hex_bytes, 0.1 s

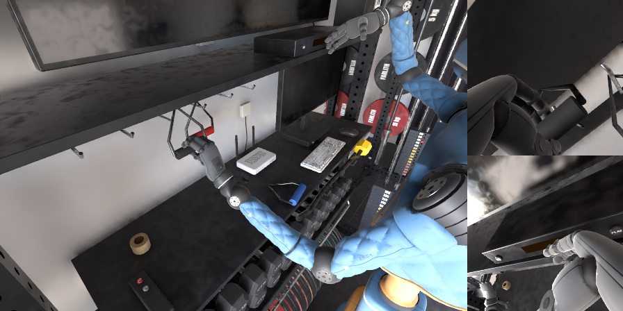R 377 128 909, -57 44 -69, -68 22 70, 96, tips 17 -13 122, 29 106 124, 6 107 125, -18 107 121. L -148 392 671, -79 1 61, 0 100 -2, 25, tips 17 -24 123, 25 -65 125, 6 -66 125, -14 -66 121. Camera 722, -2 54 84, 100 4 0

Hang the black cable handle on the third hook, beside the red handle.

8008068008008008000008008008008008008008008008008008008008008008008088007F5E4D800800800800800800800800800800800800
